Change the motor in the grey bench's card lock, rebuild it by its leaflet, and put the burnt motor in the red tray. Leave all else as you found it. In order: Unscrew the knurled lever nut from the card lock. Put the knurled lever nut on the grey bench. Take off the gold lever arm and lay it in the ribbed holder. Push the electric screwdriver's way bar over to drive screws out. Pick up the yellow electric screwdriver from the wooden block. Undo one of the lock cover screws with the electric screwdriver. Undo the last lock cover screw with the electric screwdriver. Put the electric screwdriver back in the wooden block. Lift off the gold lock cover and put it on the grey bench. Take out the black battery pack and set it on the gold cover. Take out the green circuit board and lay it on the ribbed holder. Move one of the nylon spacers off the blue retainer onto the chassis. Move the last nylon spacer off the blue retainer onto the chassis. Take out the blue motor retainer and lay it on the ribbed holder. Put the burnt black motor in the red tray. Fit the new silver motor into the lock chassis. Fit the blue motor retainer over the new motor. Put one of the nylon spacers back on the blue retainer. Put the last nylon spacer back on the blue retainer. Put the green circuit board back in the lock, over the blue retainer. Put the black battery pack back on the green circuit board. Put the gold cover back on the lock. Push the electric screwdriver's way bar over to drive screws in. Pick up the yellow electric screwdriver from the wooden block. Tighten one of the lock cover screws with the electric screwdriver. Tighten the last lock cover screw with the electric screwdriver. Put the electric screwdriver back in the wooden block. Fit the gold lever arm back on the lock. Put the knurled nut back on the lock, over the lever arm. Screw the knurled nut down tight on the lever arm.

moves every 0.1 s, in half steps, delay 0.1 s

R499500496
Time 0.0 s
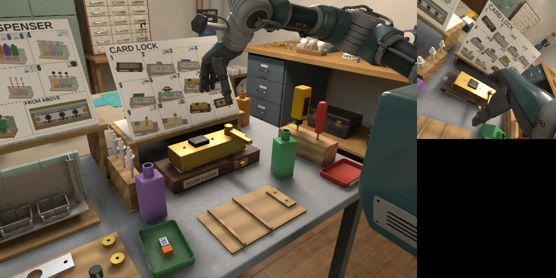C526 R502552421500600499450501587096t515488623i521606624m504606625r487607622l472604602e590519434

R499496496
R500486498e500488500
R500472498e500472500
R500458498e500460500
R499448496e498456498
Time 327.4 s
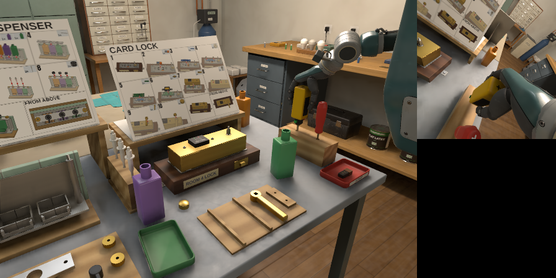C526 R577580481493600496443499582058t515509624i523582625m506583625r490542560l479540554e669519427

Rr500500503
Rr500500503l501499504
Rr500500502l500500502
R499496496l500500501
R499482496
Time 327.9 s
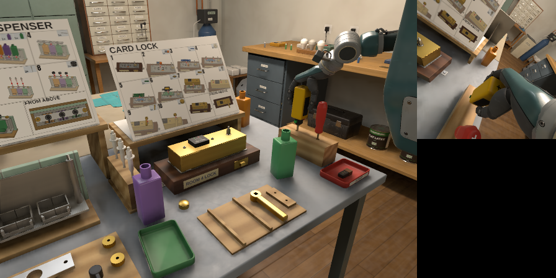C526 R577581481493600496443499582058t515510625i524583625m506583625r490541565l479539559e669519427

R500464498
R498450498
R499446496
R500442498
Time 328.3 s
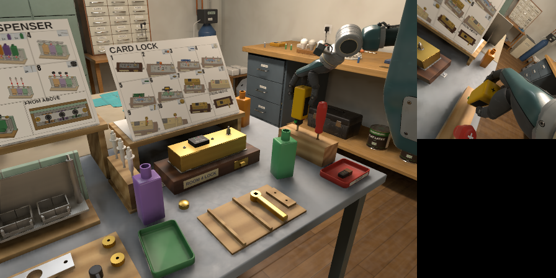C526 R577575481493600496443499582058t515510625i524583625m506583625r490541566l479539559e670517427

R500444498e504478499
R500450498
R499462496
R499478496
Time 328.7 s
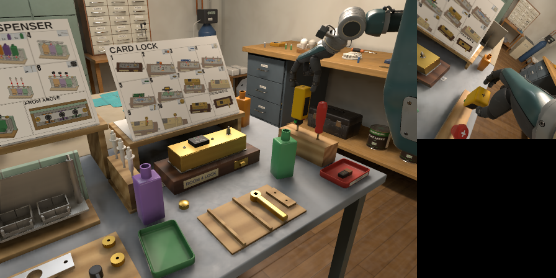C526 R577563481492600496443499582058t515510625i524583625m506583625r490541566l479539559e671513427

hold
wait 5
R499500496
hold
hold
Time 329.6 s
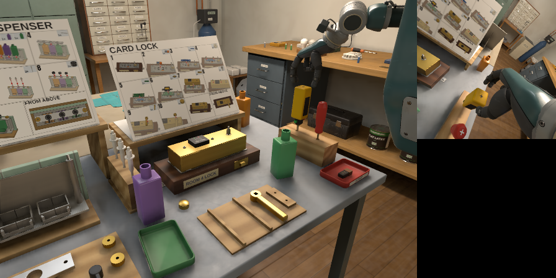C526 R577561481492600496443499582058t515510625i524583625m506583625r490541566l479539559e671513427

hold
R490488483500494500500t500505500i500495500m500495500
R479478466500486498500
R462482438502476498500i500495500m500495500
R449496420502470498500t500504500i500496500m500496500
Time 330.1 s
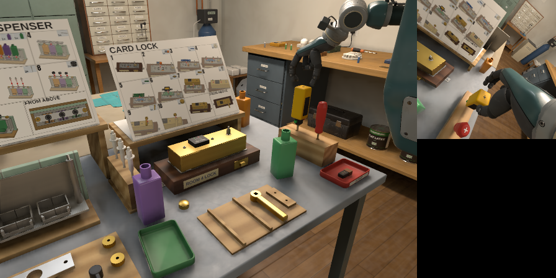C526 R575558477493600496438499578050t515514625i524579625m506579625r490541566l479539559e670512427

R444510409502464500500t500504500m500497500
R446514410500462500500t500505499i500497499m500497499
R448518414500462498500t501518497i499491499m500491498r500500498l500500498
R451518418500462498500t500503500i500498500m500498500r500499500l500499500e476506515
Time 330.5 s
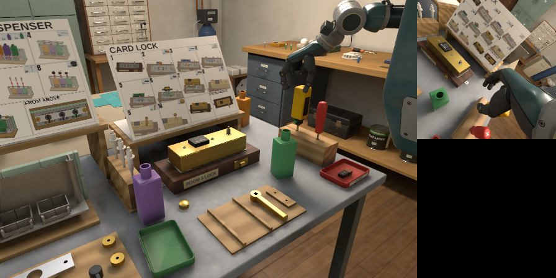C526 R563560459495600495420499560041t516519624i524575625m506575625r490541566l479539559e667513429

R451518422502462500500t499497501i500502501m500502501l500500501e474504516
R454516423502462500500e470506516
R454516423502462500500r500500501e468508518
R454518425502462500500t500498500
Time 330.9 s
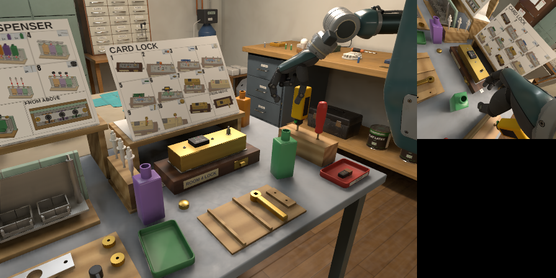C526 R553564443498600496407500536040t515520625i524575626m506575625r490540566l478539560e661515433

R456522425502462500500
R456524427500462500500
R458530429500462500500
R459536431502462500500
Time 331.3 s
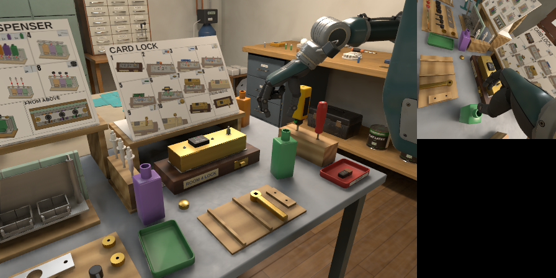C526 R544569429499600496400500510042t515518625i524575626m506575625r490540566l478539560e652517437

R461544433502462500500
R461550436502462500500
R464558440502462502500
R466568444502462502500
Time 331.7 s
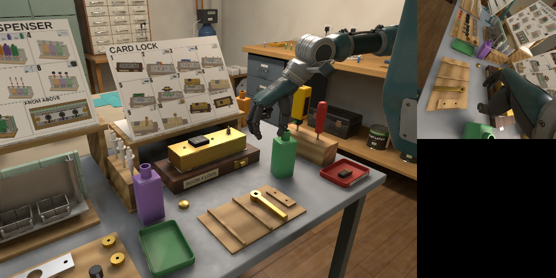C526 R536579416501600498402500482042t515518625i524575626m506575625r490540566l478539560e641523440

R471580449502462502500e450536501
R476588459500462502500
R482594470500464502500
R487596479502468502500
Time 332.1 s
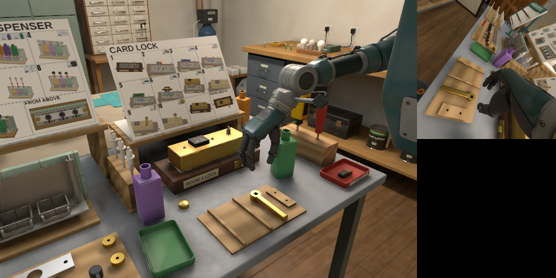C526 R530596407500600499410500456042t515518625i524575626m506575625r490540566l478539560e630531440

R494580489502478502500
R497556494502486500500
R500528498
hold
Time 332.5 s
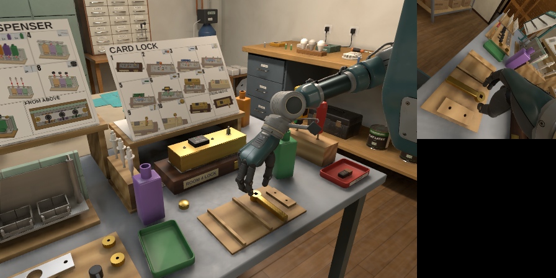C526 R529611405500600500418500443042t515518625i524575626m506575625r490540566l478539560e624539438

R500500498
hold
R500500498
R498512498
R498524498
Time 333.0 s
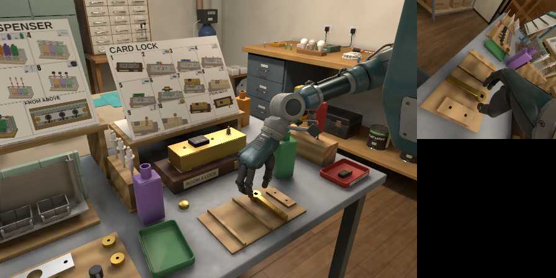C526 R529612405500600500418500443042t515518625i524575626m506575625r490540566l478539560e624540438

R498526498
R500520498
R499512496
hold
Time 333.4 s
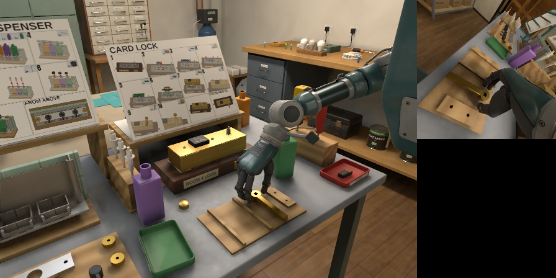C526 R529617405501600500418500443042t515518625i524575626m506575625r490540566l478539560e623542437

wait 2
Rt500506500i500494500m500495500
R500500498
Rt500506500i500494500m500495500
Rt500505500i500493500m500495500
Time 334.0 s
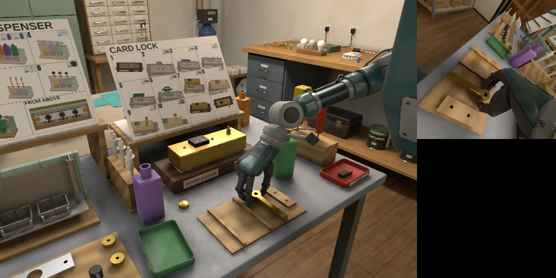C526 R529617405500600500418500443034t515522625i524571626m506572625r490540566l478539560e623543437

Rt500505500i500494500m500495500
Rt500505500i500493500m500495500
Rt500502500i500493500m500495500
R500498498t500500499i500498500m500495500
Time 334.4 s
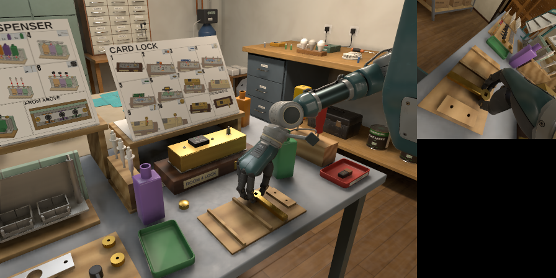C526 R529617405500600500418500443024t515527625i524565626m506566626r490540566l478539560e623543437

R500490498t501514496i499493497m500495497r500500499l500500499
R500480498t503528490i498488495m500490495r500500497l501500497
R500470498t503533487i497485494m500488494e503480508
R500466498t502526491i498487496m500490496r500500497e503478508
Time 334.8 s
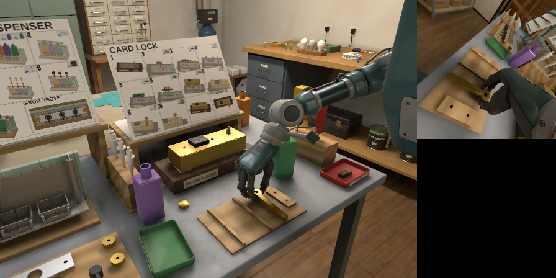C526 R529615405500600500418500443020t515528624i524563626m506564625r490540565l479539559e623542437

R500476498t503528490i497485495m499488495r500500497l501500497e503484506
R499490496t504531488i497484494m499486494
Rt505534486i496482493m499484493r500500497
Rr500500497l500500498
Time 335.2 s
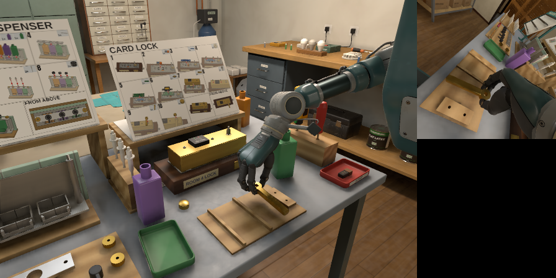C526 R529611405500600500418500443019t514529624i524563626m506565625r490540561l479539555e624539438

R498498500l500500498
R494488517498500500500r500501498l500500498
R487474538496500499500
R480460565496502497500r499501499l500501498
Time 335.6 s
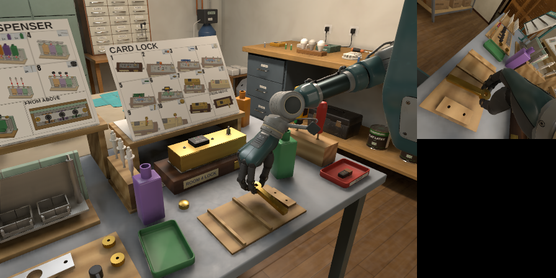C526 R528610406500600500418500443019t514530624i523563626m506565625r491540558l479539553e624538438

R476452582495502495500
R473446590493502495500r499501499
R473444590491502495500
R472442592491504495500r500501499l500501499e467476506
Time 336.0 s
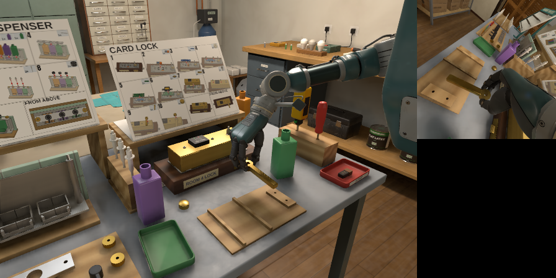C526 R524601422503600495417500444019t514530624i523563626m506565625r490541557l479540552e621535440

R474444592491504495500e456474506
R472444594493504495500
R474448592493502495500r500502499
R473456590494502497500
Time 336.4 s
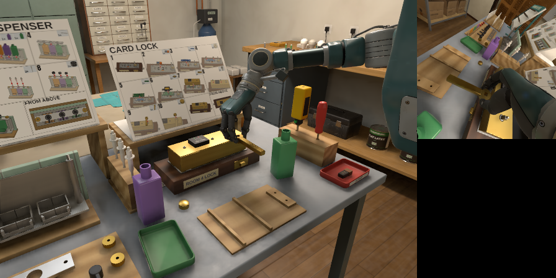C526 R519589442506599488416499446019t514530624i523563626m506565625r490542556l478541551e613530441

R474470582496502497500
R483496555497502496500
R493516523
R501518504
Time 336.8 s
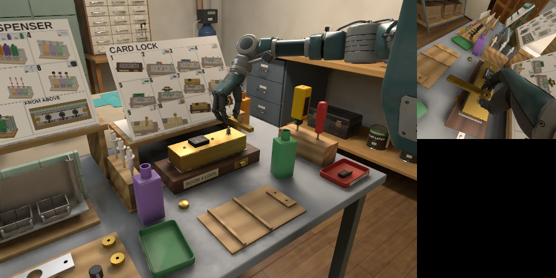C526 R515583458508598484415498447019t514530624i523563626m506565625r490543556l478541551e599527439

hold
R500500498
hold
hold
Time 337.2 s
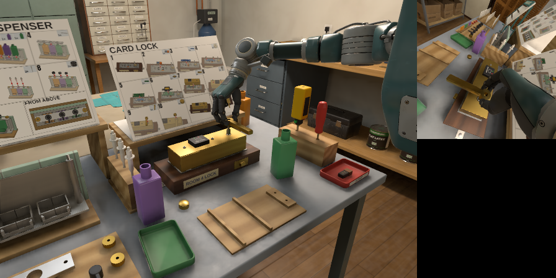C526 R515586459508598484415498447019t514530624i523563626m506565625r490543556l478541551e598529438

R499498496500500500500
R499500496498498502500
R501504494497498504500
R501508494496498503500
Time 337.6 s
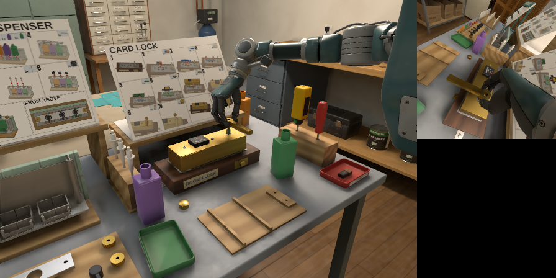C526 R515586459507598483415497447019t514530624i523563626m506565625r490543556l478541551e598529438

R499510496
R497508496
R499508496
R501506496
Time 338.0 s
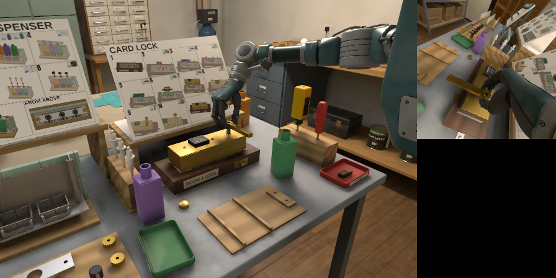C526 R514588458506598482416496446019t514530624i523563626m506565625r490543556l478541551e597530438

R500504498
R500502498
hold
R499500494
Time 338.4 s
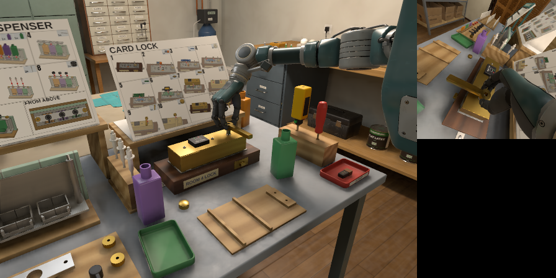C526 R515589458506598482416496446019t514530624i523563626m506565625r490543556l478541551e597531437

R499500496
R499502496
R499502496
R499504496
hold
